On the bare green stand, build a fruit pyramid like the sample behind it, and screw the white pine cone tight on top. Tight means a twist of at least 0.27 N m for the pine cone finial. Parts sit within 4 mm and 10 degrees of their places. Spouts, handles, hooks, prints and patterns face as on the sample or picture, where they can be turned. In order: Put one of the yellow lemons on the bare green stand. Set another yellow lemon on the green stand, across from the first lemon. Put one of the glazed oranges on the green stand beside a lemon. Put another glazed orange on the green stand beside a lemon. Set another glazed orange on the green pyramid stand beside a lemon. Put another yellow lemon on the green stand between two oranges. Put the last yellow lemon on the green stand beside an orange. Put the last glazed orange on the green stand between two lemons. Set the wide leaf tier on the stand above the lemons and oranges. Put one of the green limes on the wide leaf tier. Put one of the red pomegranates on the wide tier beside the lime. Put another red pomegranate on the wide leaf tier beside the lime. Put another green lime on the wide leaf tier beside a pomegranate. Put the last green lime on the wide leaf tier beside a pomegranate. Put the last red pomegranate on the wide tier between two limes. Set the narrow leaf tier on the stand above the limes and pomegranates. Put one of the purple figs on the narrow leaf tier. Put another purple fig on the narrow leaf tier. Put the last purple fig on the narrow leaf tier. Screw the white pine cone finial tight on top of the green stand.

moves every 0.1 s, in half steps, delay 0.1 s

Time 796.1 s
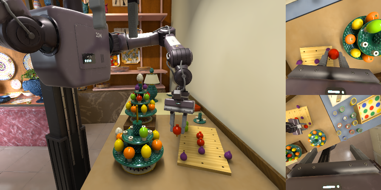C515 R488487329500600500460500409110e412418314 L530571379490598481413501549033e532470459

L414450513500534500500
L416454509500532500500
L433468506501526502500
L454480505501518502500
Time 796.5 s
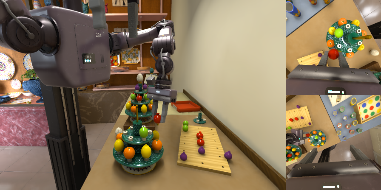C515 R488487329500600500460500409110e412418314 L511560382486598485428501569033e530462460

L476490503
L492496502500502500500
hold
hold
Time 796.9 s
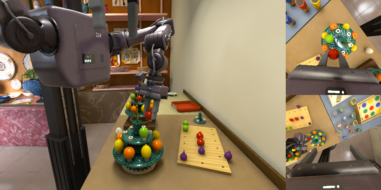C515 R488487328500600500460500409110e412418314 L505557382484598486434500575033e530461459

hold
hold
L498500501
L499500498
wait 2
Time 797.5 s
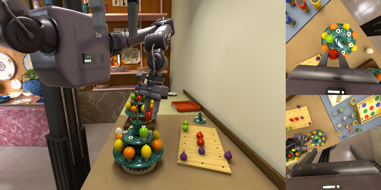C515 R488487329500600500460500409110e412418314 L505557382484598486434500575033e530461459

hold
L499516503
L499532503
L498540501
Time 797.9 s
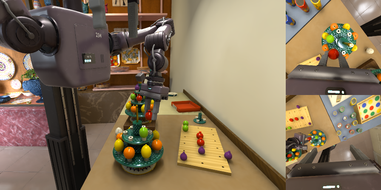C515 R488487329500600500460500409110e412418314 L505559382484598486434500575033e530462459

L498540501e503516486
L498530501
L499520503
L498516504
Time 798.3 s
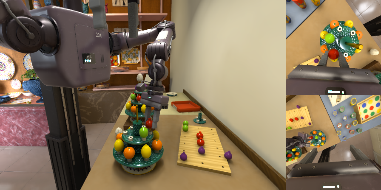C515 R488487329500600500460500409110e412418314 L505567381484598486434500575033e531465456

L498516504
L498510501
hold
hold
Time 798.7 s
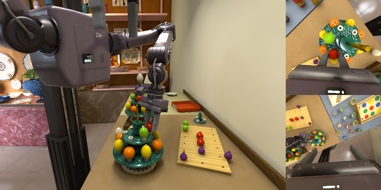C515 R488487329500600500460500409110e412418314 L505570382484598486434500575033e531467456

L498502501500500500510
hold
hold
hold
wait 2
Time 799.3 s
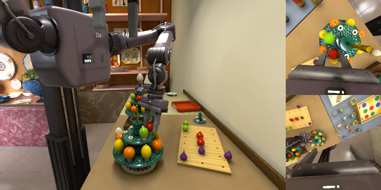C515 R488487329500600500460500409110e412418314 L505570382484598486434500575043e531467455

hold
hold
L499474503
L502452503
L521452511502502499500
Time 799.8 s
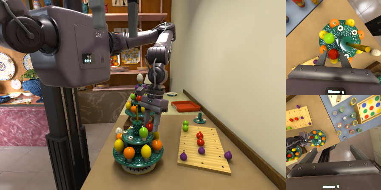C515 R488487329500600500460500409110e412418314 L505568381484598486434500575043e531466456

L543468516502502496500
L569496524504502495500
L587522531506502494500e500498512
L594540534506502494500e501506502
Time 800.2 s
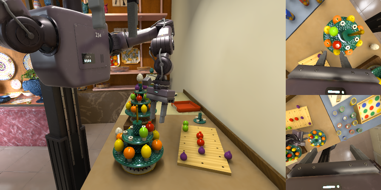C515 R487487329500600500460500409110e412418314 L514562384487598488435500576043e530462460

L592546531505502492510
L589548530505502492500
L585550532506504491500
L587550531506504491500
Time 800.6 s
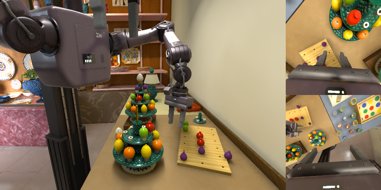C515 R488487329500600500460500409110e412418314 L535572391491599493436500577043e531465460

L587548531505502492500e506542487
L588544533505502492500e506552491
L585538535506502491500e504548488
L569524528505502492500e502530485
